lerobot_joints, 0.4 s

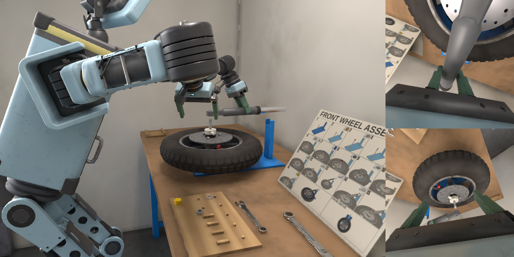R joints 132 49 -99 132 87 -57 28, 420 -94 261, 27 44 -86, -85 52 0, 110. L joints 114 19 -83 73 74 -74 57, 668 59 231, 39 -19 -90, 1 98 -20, 33. Torso joints 420. Base. Camera 158 -994 449, 25 94 -25, 97 -26 -2
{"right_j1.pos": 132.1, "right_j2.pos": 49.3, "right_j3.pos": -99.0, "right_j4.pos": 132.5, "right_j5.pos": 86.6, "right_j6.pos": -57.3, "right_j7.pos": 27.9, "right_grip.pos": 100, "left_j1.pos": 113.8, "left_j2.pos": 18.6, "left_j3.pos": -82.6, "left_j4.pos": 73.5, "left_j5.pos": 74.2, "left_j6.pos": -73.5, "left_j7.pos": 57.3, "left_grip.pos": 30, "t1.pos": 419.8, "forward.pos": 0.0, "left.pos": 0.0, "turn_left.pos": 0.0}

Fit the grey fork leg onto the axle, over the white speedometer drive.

{"right_j1.pos": 132.1, "right_j2.pos": 49.4, "right_j3.pos": -99.0, "right_j4.pos": 132.6, "right_j5.pos": 86.5, "right_j6.pos": -57.3, "right_j7.pos": 28.0, "right_grip.pos": 100, "left_j1.pos": 113.2, "left_j2.pos": 19.1, "left_j3.pos": -82.9, "left_j4.pos": 74.8, "left_j5.pos": 73.0, "left_j6.pos": -72.9, "left_j7.pos": 58.2, "left_grip.pos": 0, "t1.pos": 420.0, "forward.pos": -0.1, "left.pos": -0.1, "turn_left.pos": 0.0}
